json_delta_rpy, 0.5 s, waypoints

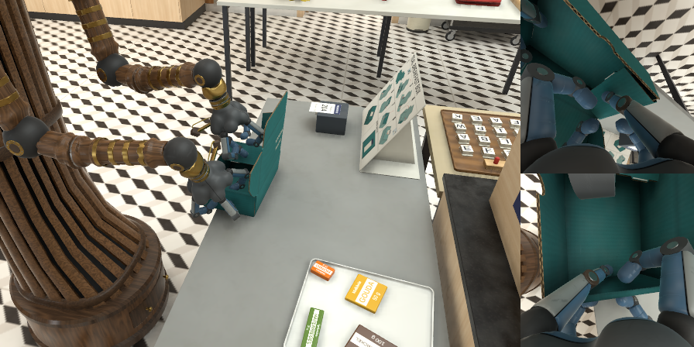R 661 -89 20, 26 44 -86, 68 -72 -17, 12, tips 0 2 178, 34 0 132, 0 34 132, -34 0 132. L 665 79 84, 34 5 -94, -94 11 -33, 13, tips 0 -1 178, 34 0 132, 0 -34 132, -35 0 132. Base. Camera 967 -992 841, -18 78 -60, 97 23 0

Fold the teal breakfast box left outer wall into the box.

{"right": {"position": {"x": -2.2, "y": -0.3, "z": -9.6}, "rotation": {"roll": 0.8, "pitch": 0.5, "yaw": 0.6}, "grip": 0.13, "thumb": {"thumb_x": 0.0, "thumb_y": -14.3, "thumb_z": 7.5}, "index": {"index_x": -0.4, "index_y": -0.6, "index_z": -0.1}, "middle": {"middle_x": -0.1, "middle_y": 0.1, "middle_z": -0.1}, "ring": {"ring_x": -0.1, "ring_y": 0.1, "ring_z": -0.1}}, "left": {"position": {"x": 7.1, "y": 11.8, "z": -29.4}, "rotation": {"roll": 14.8, "pitch": 2.2, "yaw": 0.8}, "grip": 0.09, "thumb": {"thumb_x": 0.0, "thumb_y": 3.7, "thumb_z": 2.1}, "index": {"index_x": -0.1, "index_y": 0.0, "index_z": -0.1}, "middle": {"middle_x": 0.0, "middle_y": -0.8, "middle_z": 0.0}, "ring": {"ring_x": 0.2, "ring_y": 0.0, "ring_z": 0.5}}}
